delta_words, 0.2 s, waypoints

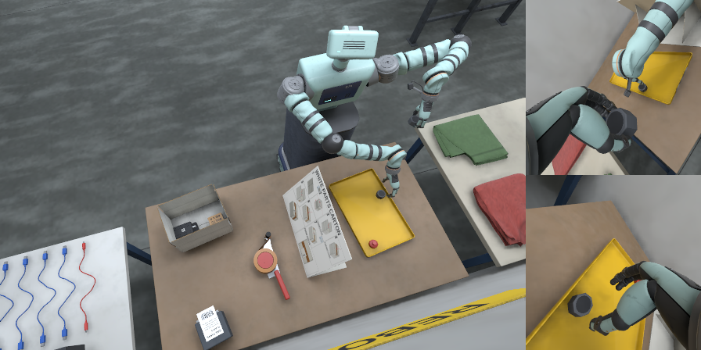R 571 1374 581, -14 99 5, 28 9 -96, 60, tips 13 3 104, 18 76 105, 3 76 105. L 647 1127 798, 0 98 18, -2 -18 98, 34, tips 12 -15 104, 18 -63 105, 3 -61 105. Base. Camera 1480, -2 90 43, 100 2 0

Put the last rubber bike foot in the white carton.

R left 1 down 66 away 1 open 1t500499500i500501500m500500500 L tipaway 0 close 15t502480495i499514497m500506498 B500501500
